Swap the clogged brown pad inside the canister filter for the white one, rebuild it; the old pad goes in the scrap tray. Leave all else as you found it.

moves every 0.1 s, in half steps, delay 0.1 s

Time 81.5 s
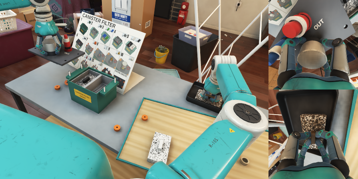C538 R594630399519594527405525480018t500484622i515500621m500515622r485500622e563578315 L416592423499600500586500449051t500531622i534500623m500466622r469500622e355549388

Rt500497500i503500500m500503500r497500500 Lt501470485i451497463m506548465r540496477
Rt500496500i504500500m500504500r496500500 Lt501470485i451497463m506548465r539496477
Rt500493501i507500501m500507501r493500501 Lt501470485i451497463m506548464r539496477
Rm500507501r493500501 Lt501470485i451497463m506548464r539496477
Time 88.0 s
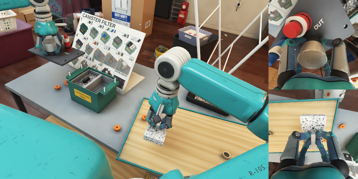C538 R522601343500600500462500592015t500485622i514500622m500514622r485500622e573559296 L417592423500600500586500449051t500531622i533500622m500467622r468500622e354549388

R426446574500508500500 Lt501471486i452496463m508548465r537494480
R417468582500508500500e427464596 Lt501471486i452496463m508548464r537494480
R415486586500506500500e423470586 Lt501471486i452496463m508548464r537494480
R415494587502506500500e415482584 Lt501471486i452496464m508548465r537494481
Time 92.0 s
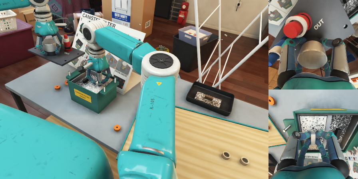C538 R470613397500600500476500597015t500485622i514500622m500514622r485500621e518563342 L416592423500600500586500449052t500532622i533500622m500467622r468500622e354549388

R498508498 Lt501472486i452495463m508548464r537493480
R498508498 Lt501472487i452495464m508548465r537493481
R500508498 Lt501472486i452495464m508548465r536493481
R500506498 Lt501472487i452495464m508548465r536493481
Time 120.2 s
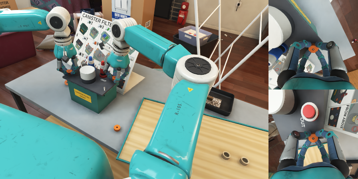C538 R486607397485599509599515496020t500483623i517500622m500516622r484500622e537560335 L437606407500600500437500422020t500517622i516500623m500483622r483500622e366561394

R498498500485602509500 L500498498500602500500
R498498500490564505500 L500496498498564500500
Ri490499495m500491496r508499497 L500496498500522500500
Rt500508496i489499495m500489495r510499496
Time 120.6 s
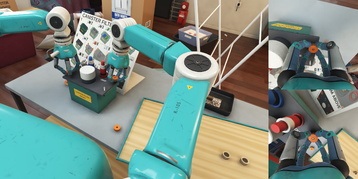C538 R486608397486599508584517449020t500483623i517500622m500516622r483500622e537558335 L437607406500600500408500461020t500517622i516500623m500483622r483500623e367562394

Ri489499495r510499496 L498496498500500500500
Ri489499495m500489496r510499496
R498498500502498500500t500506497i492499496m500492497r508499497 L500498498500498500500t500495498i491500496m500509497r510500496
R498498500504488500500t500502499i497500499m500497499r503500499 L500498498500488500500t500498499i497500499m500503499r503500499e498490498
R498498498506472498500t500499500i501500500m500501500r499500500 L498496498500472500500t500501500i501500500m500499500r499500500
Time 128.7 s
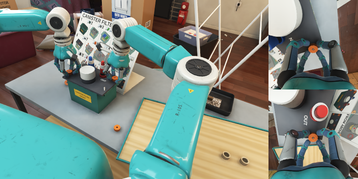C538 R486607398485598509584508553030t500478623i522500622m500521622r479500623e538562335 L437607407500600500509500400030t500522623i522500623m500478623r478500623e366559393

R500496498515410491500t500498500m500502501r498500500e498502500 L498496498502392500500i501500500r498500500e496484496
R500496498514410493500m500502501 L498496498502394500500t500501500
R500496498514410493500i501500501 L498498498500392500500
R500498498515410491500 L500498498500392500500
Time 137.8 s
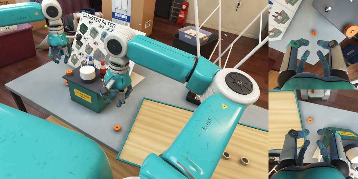C538 R489606359496600503444495583033t500477623i524500623m500523623r477500623e555564323 L423608428500600500585500448033t500523624i523500623m500476624r476500623e361561393

R501574488500402494500 L498566502500414500500
R498582496500402494500 L498570500502412500500
R498576498500412494500e496540506 L500564498502422500500
R498554498500436496500 L500544498500444500500
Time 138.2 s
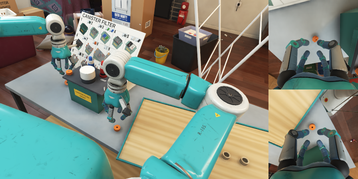C538 R489624358499600501403499525033t500477623i524500623m500523623r477500623e555575324 L423624429500600500600500509033t500523624i523500623m500476624r476500623e361566394

R500530498500462498500 L500524496500466500500
R500514500500482500500 L498512498500482500500
R498504500500494500500
hold
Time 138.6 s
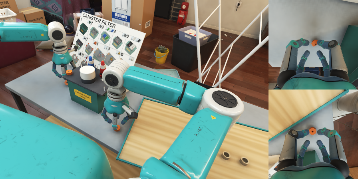C538 R489629358499600500400499507033t500477623i524500623m500523623r477500623e554577325 L423628429500600500597500525033t500523624i523500623m500476624r476500623e361568394

hold
L500500498
L500506498
L498512498
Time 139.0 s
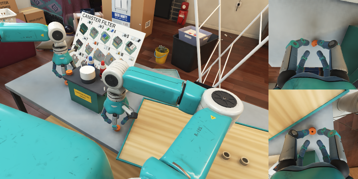C538 R489629358500600500400499507033t500477623i524500623m500523623r477500623e554577325 L423629429500600500597500525033t500523624i523500623m500476624r476500623e361568394

L498514500502500498500
L500514500
L498514502
L498512506
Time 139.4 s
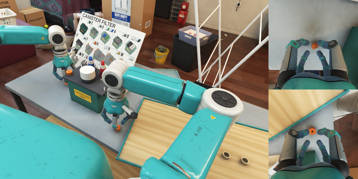C538 R489629358500600500400499507033t500477623i524500623m500523623r477500623e554577325 L423632429500600500597499525033t500523624i523500623m500476624r476500623e361570394

L497508510
L495502512
L495498512
L498492504
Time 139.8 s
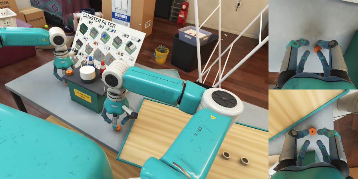C538 R489629358500600500400499507033t500477623i524500623m500523623r477500623e554577325 L422634432500600500597499525033t500523624i523500623m500476624r476500623e361571394

L502486494
L503484486
L503486484
L503490488
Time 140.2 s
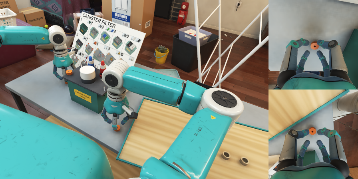C538 R489629358500600500400499507033t500477623i524500623m500523623r477500623e554577325 L423632430501600501597499525033t500523624i523500623m500476624r476500623e361570394

L502492492
L500494494
hold
hold
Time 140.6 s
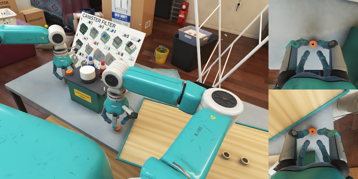C538 R489629358500600500400499507033t500477623i524500623m500523623r477500623e554577325 L423631429501600500597499525033t500523624i523500623m500476624r476500623e360570394

hold
hold
hold
L498498500
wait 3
R502506498 L500502498
R504514498500498498500 L498510498500500502500
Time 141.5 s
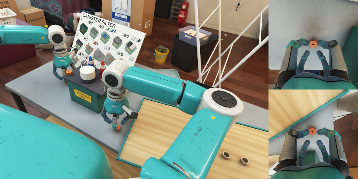C538 R489629358499600500400499507033t500477623i524500623m500523623r477500623e554578325 L423631429501600501597499525033t500523624i523500623m500476624r476500623e360570394

R504522498 L498516498
R502528498 L500518500
R500524498 L500514500
R500518498 L500510498
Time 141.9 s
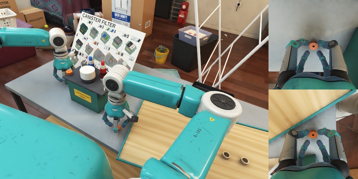C538 R490635358500600500400500506033t500477623i524500623m500523623r477500623e554581324 L423635429500600500597500525033t500523624i523500623m500476624r476500623e361572394

R500512498 L500508498
R500508500 L500504498
hold
R498498498 L498498498
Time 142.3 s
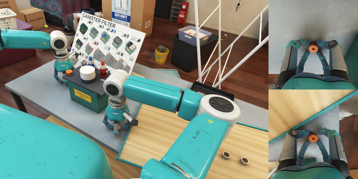C538 R490638358500600500400500506033t500477623i524500623m500523623r477500623e554582324 L423637429500600500597500525033t500523624i523500623m500476624r476500623e361573394

hold
hold
Rt500504500i496500500m500496500r503500500 Lt500495499i497500500m500505499r504500500
Rt500505500i495500500m500495500r504500500 Lt500494499i496500500m500506499r505500500
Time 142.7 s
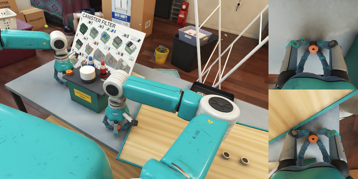C538 R490638358500600500400500506032t500477623i523500623m500523623r477500623e554582324 L423637429500600500597500525032t500522623i523500623m500477623r477500623e361573394

Rt500505500i495500500m500495500 Lt500495500m500506500
Rt500504500i495500500m500496500r504500500 Li496500500r505500500
Rt500502499i497500499m500497499r502500499 Lt500499499i497500499m500503499r503500499
Rt500505498i493500497m500492497r507500498 Lt500495497i493500497m500507496r508500496
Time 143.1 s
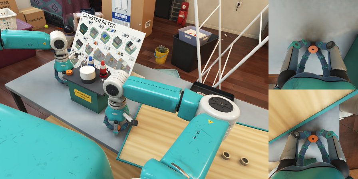C538 R490638358500600500400500506023t500482623i518500623m500519623r481500623e554582324 L423637429500600500597500525022t500518623i519500623m500482623r482500623e361573394

Rt500508496i489500494m500487494r511500495 Lt500492496i489500495m500512494r511500494
Rt500509496i488500495m500487494r512500495 Li489500495r511500495
R500494498500498500500i489500495 L500494498500496500500r510500496
R500482498500486500500i490500495 L500482498500480500500t500493497
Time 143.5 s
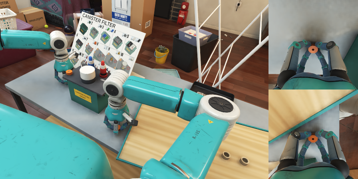C538 R490637358500600500400500505020t500484622i516500622m500517623r483500622e554582324 L423637429500600500596500526019t500516622i517500622m500483622r484500622e361573394

R500464500500468500500 L500464500500460500500
R498438500500444500500 L500440500500432500500
R498414498500424500500 L500420500500406500500
R500404498500414500500 L500410498500394500500
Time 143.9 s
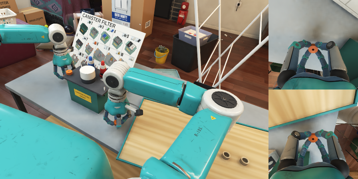C538 R490625358500600500406500466020t500484622i516500622m500517623r483500622e554575324 L423625429500600500572500569019t500516622i517500622m500483622r484500622e361567394

R500406498500412500500 L498410498502390500500e500448492
R498408500498412500500 L500412498502390500500
R496412504500412500500e486450505 L502412498500392502500
R491422514500412500500e482440503 L508420496500392500500
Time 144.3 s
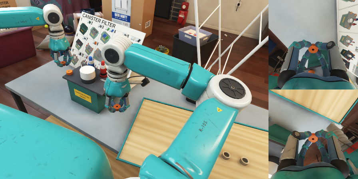C538 R490605359500600500447500415020t500484622i516500622m500517623r483500622e553564325 L423606429500600500498500600019t500516622i517500622m500483622r484500622e362556392

R485434525500412500500e475454511 L518430493500390500500
R476452539500412500500e463464520 L531444488500392500500
R469466552500414500500e455472526 L545458484500392502500
R462480566502414500500e444492535 L561474479500392502500
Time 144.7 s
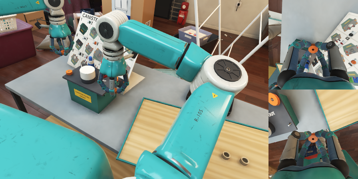C538 R485594367500600499511499401020t500484622i516500622m500517623r483500622e545555329 L430594427500600499425500566019t500516622i517500622m500483622r484500622e369548391

R460492572502414500500e438506539 L569486476502396500500
R467500562500428500500e442508533 L563496477502412500500
R474506545500448500500i491500496m500488494e457506522 L549502481500432500500
R483512525502470500500e477512513 L531510488500456500500
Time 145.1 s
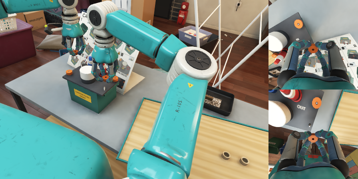C538 R478594381500600499560499420020t500484622i516500622m500517623r483500622e532556336 L443593423500600499400500505019t500516622i517500622m500483622r484500622e380546390

R491516512502486500500e494516506 L518516493502476498500
R498514504502494500500e500508502 L508514494502488498500
R500510500 L500512496500496500500
R500502498 L498506500
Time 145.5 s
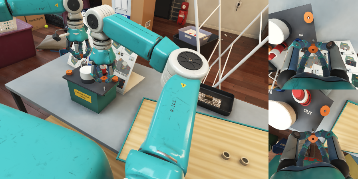C538 R477598383500600500566500425020t500484622i516500622m500517623r483500622e531558337 L446597422500600500400500493019t500516622i517500622m500483622r484500622e382547390

hold
R498498498
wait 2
R500498498
L500498498
R500502498 L500502498
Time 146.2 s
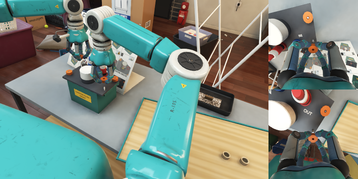C538 R477598383500600500566500425020t500484622i516500622m500517623r483500622e531558337 L446597422500600500400500493019t500516622i517500622m500483622r484500622e382548390

R498506498 L498506498
R498506498 L498508498
R498506496 L498508498
R500508496 L500508496
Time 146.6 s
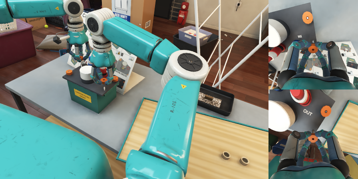C538 R477600383500600500566500425020t500484622i516500622m500517623r483500622e532559337 L446599422500600500400500494019t500516622i517500622m500483622r484500622e381549390

R500508498500500502500 L500506498
R498508500 L498508498
R498508498 L498508498
R498508498 L498508498
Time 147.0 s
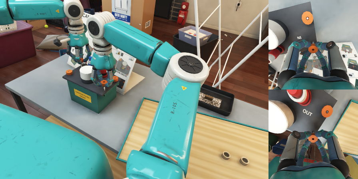C538 R476603382499600500566500425020t500484622i516500622m500517623r483500622e532561337 L446602422500600500400500493019t500516622i517500622m500483622r484500622e381550391

R500506498 L500508498
R500506498 L500508498
R500508498 L500506498
R500508498 L500506498
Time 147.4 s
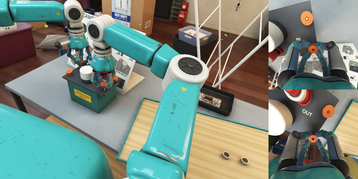C538 R477605382499600500566500425020t500484622i516500622m500517623r483500622e533562337 L446604422500600500400500493019t500516622i517500622m500483622r484500622e381551391

R500508498i492499497r511499495 L500508498i489501495m500510496r510501495
R498506498 L500508498
R498506498 L498506498
L498504498
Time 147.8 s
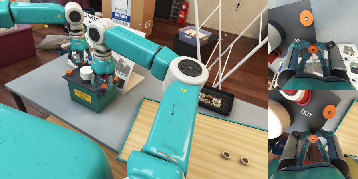C538 R477607382499600500566500425020t500484622i516500622m500517623r483500622e533564337 L446606422500600500400500493019t500516622i517500622m500483622r484500622e381552391

hold
hold
R500500500500526500500 L498498498494500492500
R500500500500556500500 L498498500489500483500
R498500500500576500500 L498500500489500479500
